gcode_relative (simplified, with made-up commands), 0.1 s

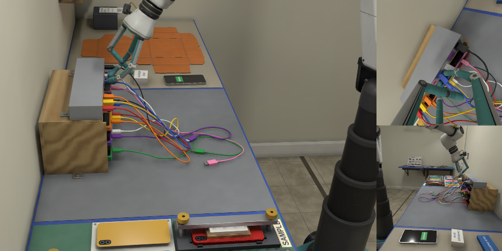R 654 -388 1044, 52 -16 -84, -78 30 -54, 49, tips 0 53 154, 17 11 198, -17 11 199. Base. Camera 1068 763 1596, -44 -74 -50, -87 48 5

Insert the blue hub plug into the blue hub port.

G91 G1 X-4.1 Y2.5 Z0.1 A-0.1 B-0.2 C0.0 S45.0
M100 (index) 2.0 1.8 0.4
